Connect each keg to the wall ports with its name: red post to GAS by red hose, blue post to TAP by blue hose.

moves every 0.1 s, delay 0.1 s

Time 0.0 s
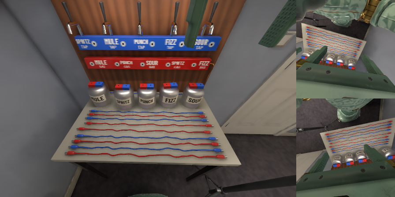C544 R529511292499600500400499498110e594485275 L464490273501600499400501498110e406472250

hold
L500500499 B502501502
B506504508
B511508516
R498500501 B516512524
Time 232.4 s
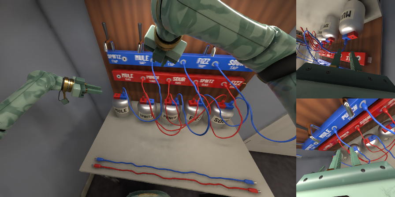C544 R510543343497577563587533464027e581523304 L432587355570559540451498587027e376568265

R500531440484517501500 L505490466494507518500
R499535442484516502500 L513495467493508520500
R499539444484516502500e486490499 L515497468493508521500
R498542446485517501500e482498503 L516497469494508521500
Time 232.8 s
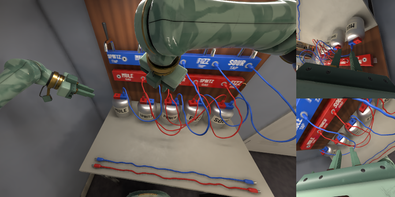C543 R509555318508588546575525439027e578509301 L431582342557577530460494592027e371559262

R500543449486517501500e484504505 L516497469494508521500
R507545451487517499500e486509506 L515496468493508521500
R517547456489518497500 L514497468493507521500
R528547463492517494500 L514500470494507521500
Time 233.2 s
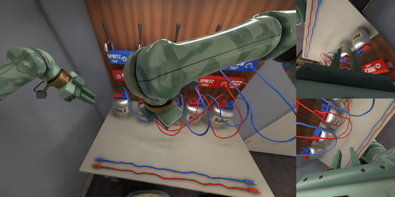C544 R510573297516595526558512419027e571510302 L437580329534592517472492596027e373553268

R537546471495516491500 L512505472494507522500
R545542480498515489500e505518505 L510511475495507522500
R550540485499514487500 L507517477495507522500
R552538488500513486500 L505523479496506522500
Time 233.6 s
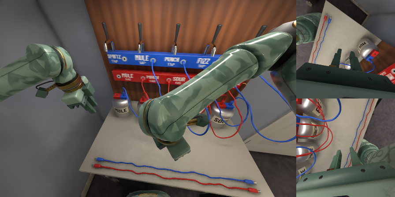C543 R524592285531594514538501408027e571516305 L442582317506599508484493598027e379546278

R552537488501512485500 L502529481497506522500
R552537487502512485500e504525504 L500535483498505522500
R551536487502512486500e507529503 L499540485498505521500
R552536489502512486500e512530502 L499543487499505521500
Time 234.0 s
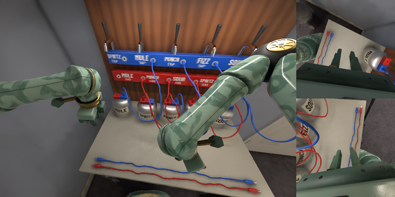C544 R546609280552585507520496402027e573525306 L443594309475597504494494600027e387544287

R552536489502512486494e514533500 L498544488499505522500
R552534489502511487500e528542494 L498544488500505522500e541505525
R551531486502510488500e545549485 L498544485500505521494e545506523
R552528482501508491500e558550473 L498543480499504520500e545515518
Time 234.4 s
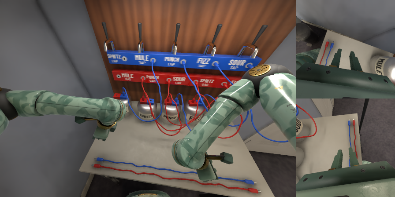C544 R568624275568573499502497400021e581540306 L442613304447585506504495600027e402548297

R552525480501506493500e561543462 L498540473499504517500e541524512
R552522479501504495500e560533455 L497538466499503513500e536527506
R550519480501503495500e555523451 L497533464500503510500e531527502
R547517481501503496500e548518448 L497528465500502508500e525526498
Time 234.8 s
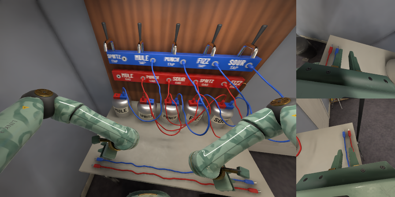C544 R590635267576565492492498400021e605558291 L440630293427568509510498599021e419556302

R541515483501503496500e539512452 L497523469500501505500
R530511487e527508461 L498516477499500503500
R519507492501501498500e517505473 L499510486499500502500
R510503496 L499505493
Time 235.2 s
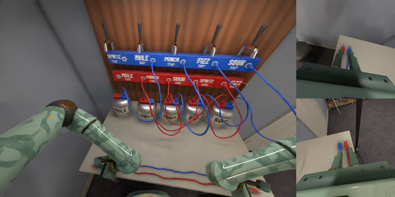C543 R607641260579561490488499401021e621563272 L439640281422561511513499599021e428566301

R505501499
L500501499500500500500
R500500500
hold
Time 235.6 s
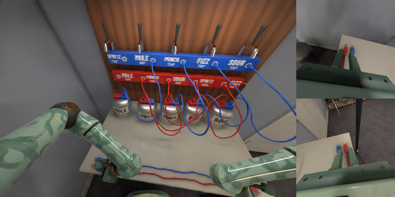C544 R610642259579560489487500401021e624564268 L439642279421561510513500599021e429568301

hold
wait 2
R500500501 L499499500
hold
hold
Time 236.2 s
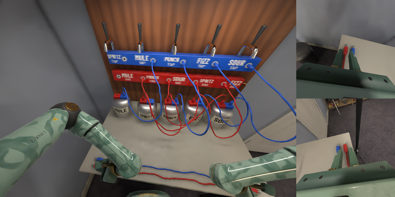C544 R610642259579560489487500401021e624564268 L439642279421560511513500599021e429568301

hold
R504508500500499500500 L497509501
R509517501e503509489 L493517503
R513519501e505510484 L490519503
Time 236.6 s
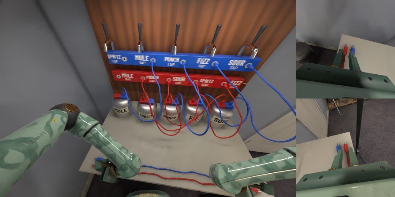C544 R611645259579560490488500401021e624564268 L438644280421560510513500599021e428569300

R514516500501499500500 L489516503
R514512499 L488513502
R512508499 L488509501
R507504499 L492504500
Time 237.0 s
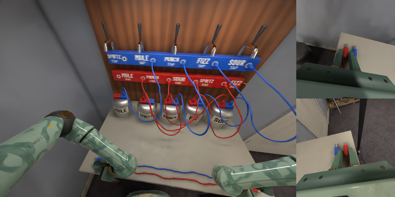C544 R617651259580560491489500401021e625567263 L433650281421560510513500599021e423574297

hold
hold
R501501500500500500480 L500500500500500500479
hold
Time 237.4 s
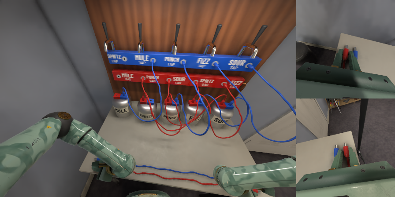C544 R618651259580560491489500401021e626567262 L432651281421560510513500599017e421575296

hold
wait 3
R499490500500500501500 L500494501
R493480503500499501500 L500487501
R477477510499497500500 L501480503501499498500
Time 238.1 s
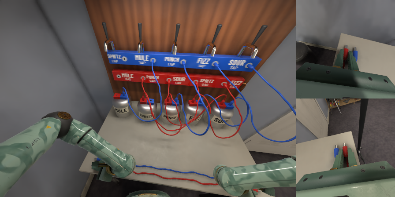C544 R618650259579560491489500401015e627566261 L432650281421560510513500599014e421574296

R460481518498494499500 L502477506502497496500
R449484524498493499500 L504474513504495492500e483477504
R445485527498492500500 L506473517505493489500e475476501
R444484527498492500500 L504472519506492487500e470476497
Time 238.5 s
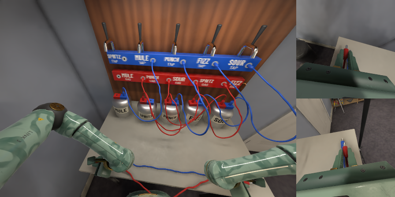C544 R603642266580560496496498400014e620567272 L433641284425565510509496600014e417566299

R445484526498492500500 L501472520506492487500e467476494
R444483524497492501500 L496472519506492487500e463479488
R443482522497493502500e442484538 L492474518506492487500e460482482
R443480517498494505500e446479530 L488475517507493487500e458485476
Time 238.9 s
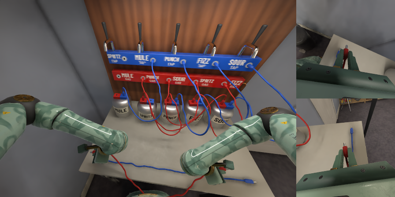C544 R580635277579561503508495400014e597565294 L434629292438578507496487599014e403556296

R444478513498494507500e455479522 L486476516507493487500e458487472
R443476509498494509500e459478517 L484475515506492487500e460488469
R443475508497495510500e460475514 L484475516506492487500
R442475507497495511500e464477510 L484475516507492487500
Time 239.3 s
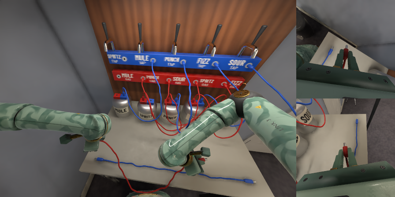C544 R556626283573568508517493402015e576556305 L428619299453588509481480596014e386550285

R442474507498495511500e465476507 L484475516507492487500
R443474507498495511500e466476504 L485475516506492487500
R443475507498495510500e470480502 L485475516506493487500
R442475508497495511500e471486499 L486475516506493487500
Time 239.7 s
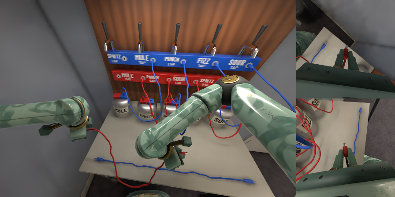C544 R531615286561579510525493404015e560545308 L422609306469594513466477591014e374545271

R441474508497495511500e472489498 L486476515506493487500
R442474507498495511500e472491497 L488480513505493489500
R442474508499495511500e471493495 L490483511505495491500
R442474510499494512500 L493487508504496494500
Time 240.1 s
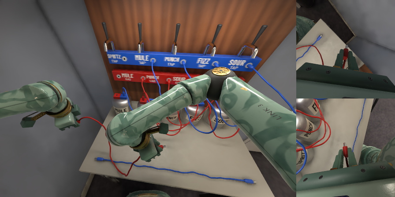C544 R507604288548587510533493406015e548540308 L416599312484597518453477585014e367542259

R443474515501493512500e474489493 L495490506503497495500
R447474524506490513500 L498495503
R453475534512488514500
R466479542517487514500
